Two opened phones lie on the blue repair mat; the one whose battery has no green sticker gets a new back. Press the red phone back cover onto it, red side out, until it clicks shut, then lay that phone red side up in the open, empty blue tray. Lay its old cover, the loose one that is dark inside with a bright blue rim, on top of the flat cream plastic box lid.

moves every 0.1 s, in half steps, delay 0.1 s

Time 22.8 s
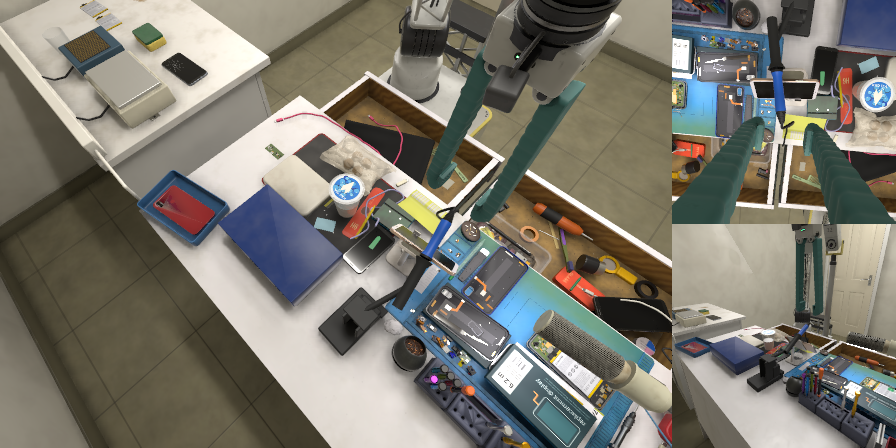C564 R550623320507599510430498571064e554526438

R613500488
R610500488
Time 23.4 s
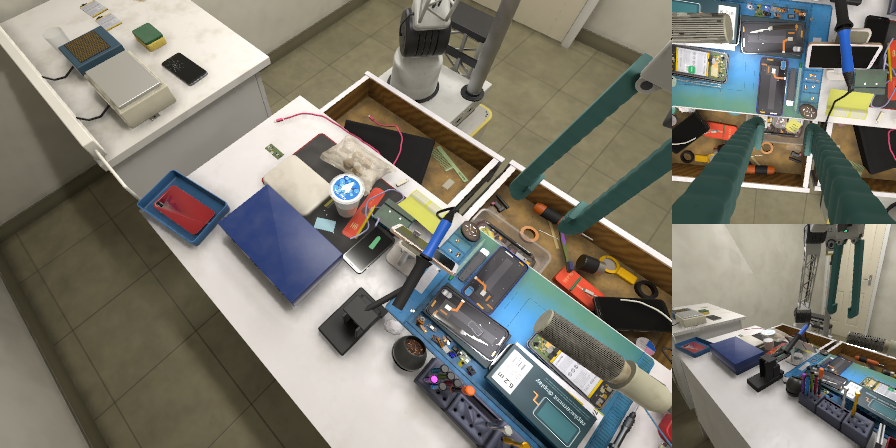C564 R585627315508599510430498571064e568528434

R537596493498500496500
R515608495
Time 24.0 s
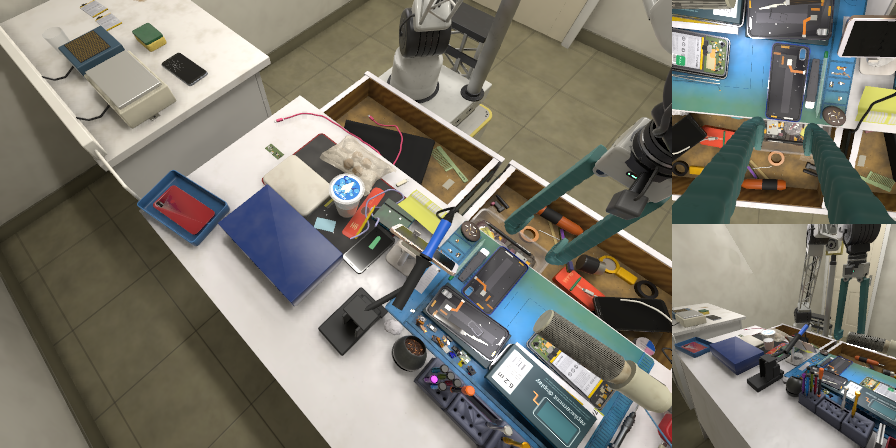C564 R593658313509599510430499571064e572531429

R501540499
R500518500
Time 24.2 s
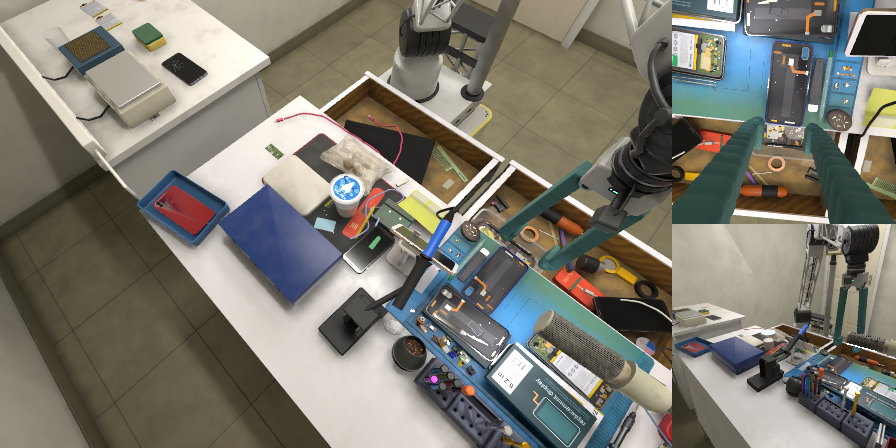C564 R593664313509599510430499571064e572532428

hold
hold
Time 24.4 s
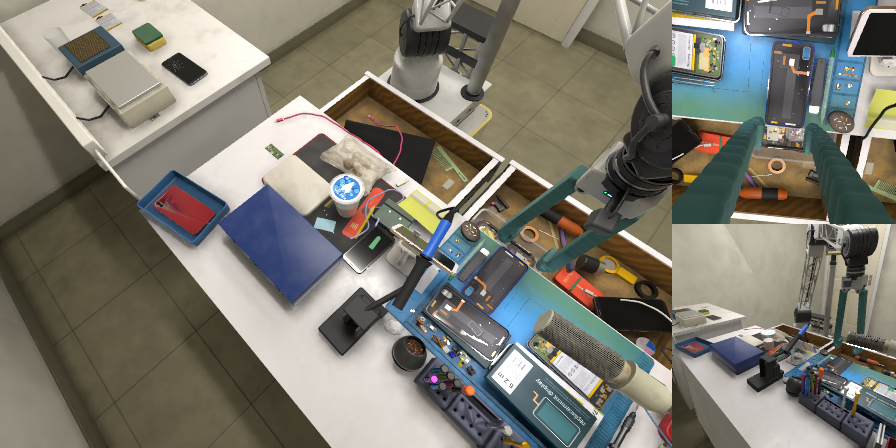C564 R593666313509599510430500571064e572532427

hold
hold
hold
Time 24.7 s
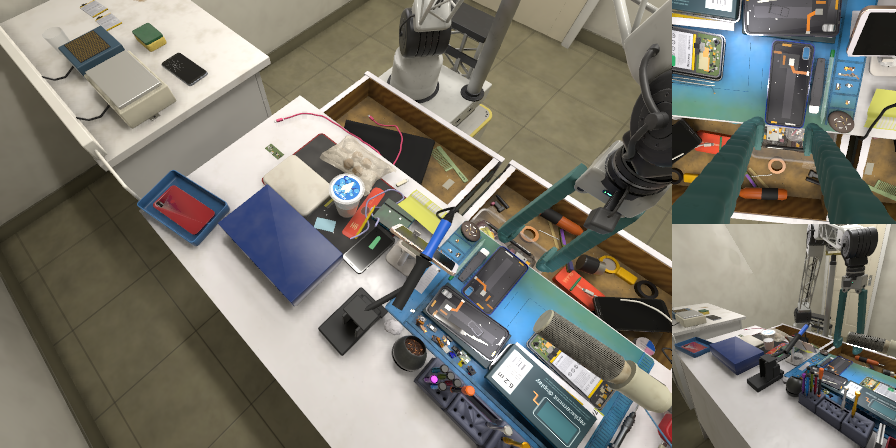C564 R593666313509599509430500571064e572532428

R500516500500500500506
R500536500
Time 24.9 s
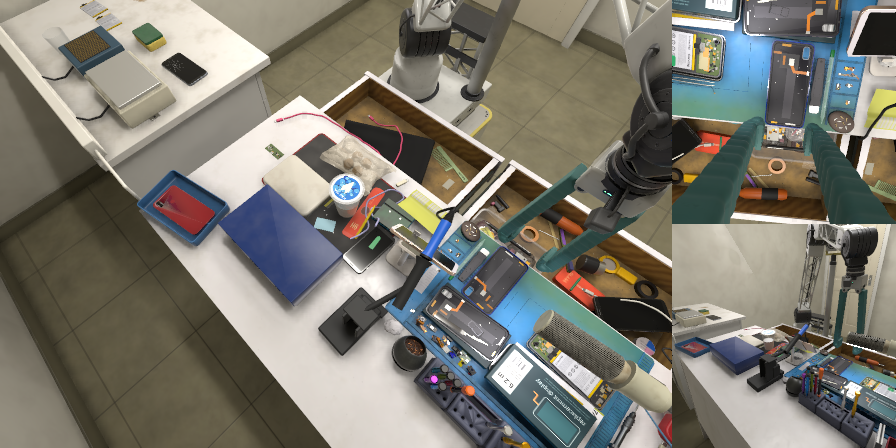C564 R593666313509599509430500571064e572532428

R500550497
R500550500
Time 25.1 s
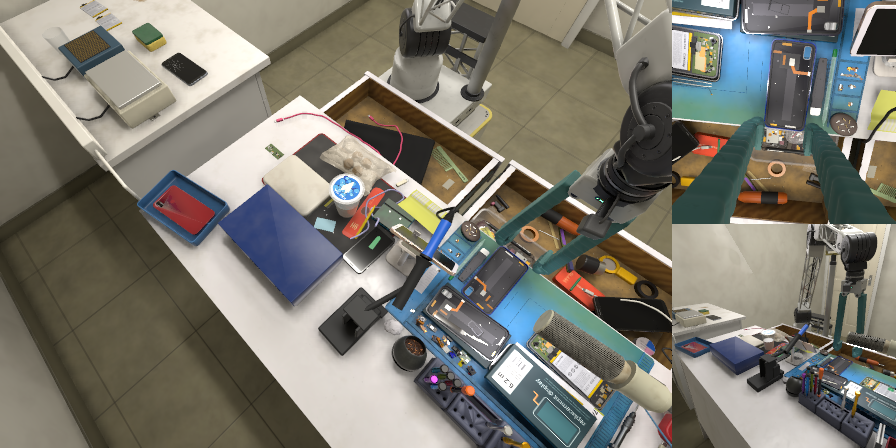C564 R593671313509599509430500571065e572532427

R500542500
R499528501
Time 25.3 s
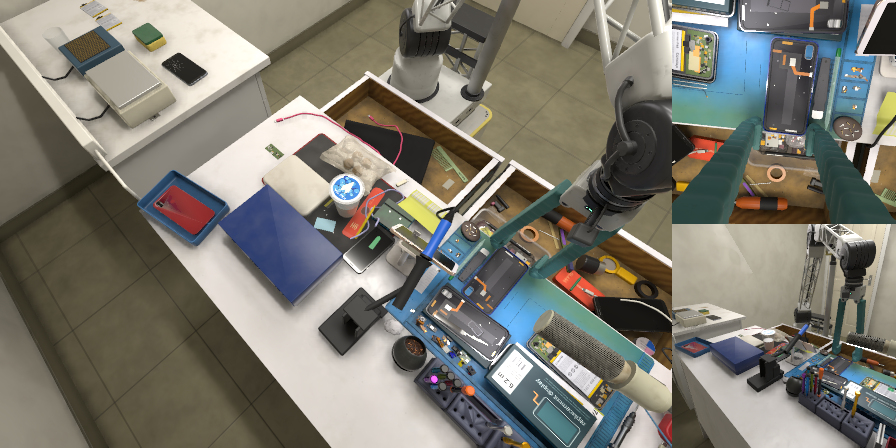C564 R593676313509599510430500571070e572533425

R499520501
R499514501
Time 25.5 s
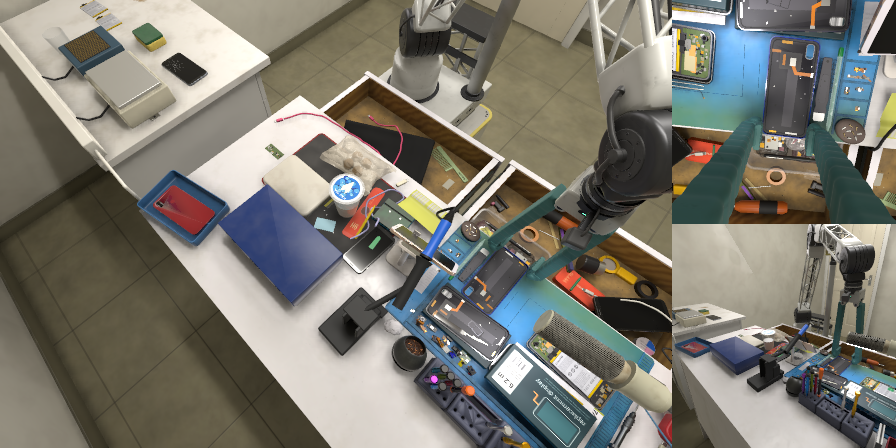C564 R593679313509599510430500571070e572534424

R500508500
R500506500
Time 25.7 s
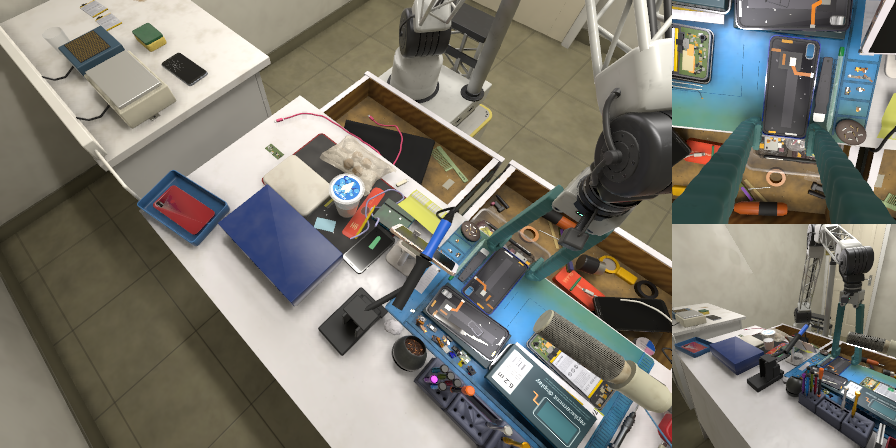C564 R593680313509599509430500571071e572534424

hold
hold
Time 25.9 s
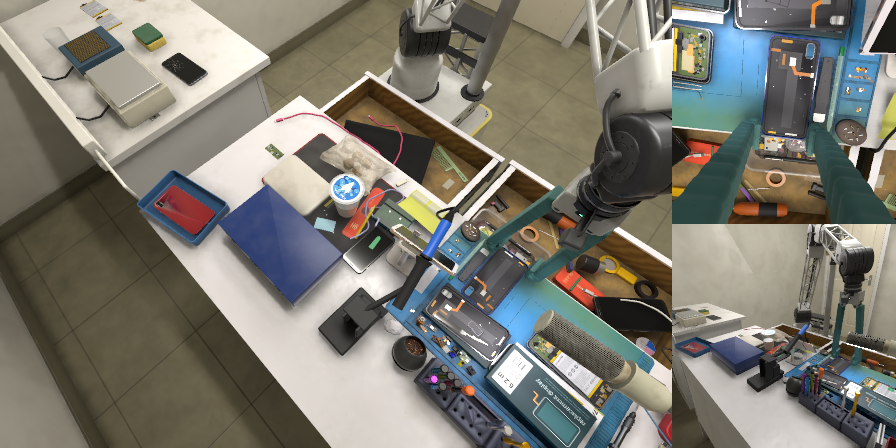C564 R593680313509599509430500571072e572534424

R500502500500500500490
R500502500500500500490
R500504500500500500490
hold
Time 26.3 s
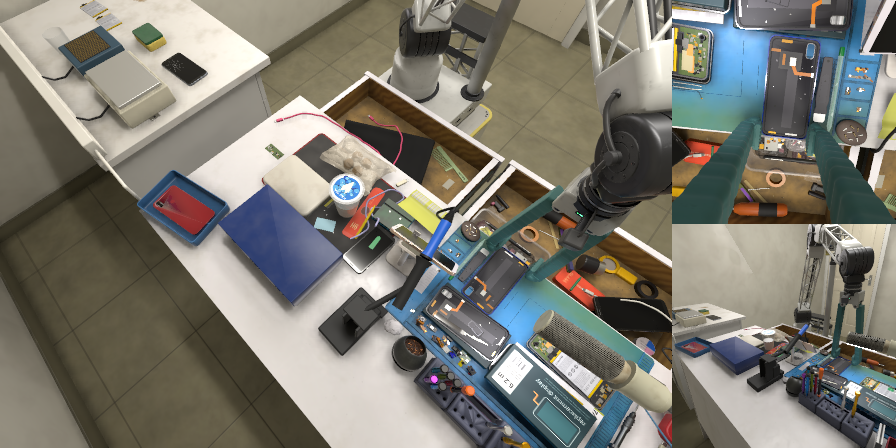C564 R593680313509599509430500571072e572534424

hold
hold
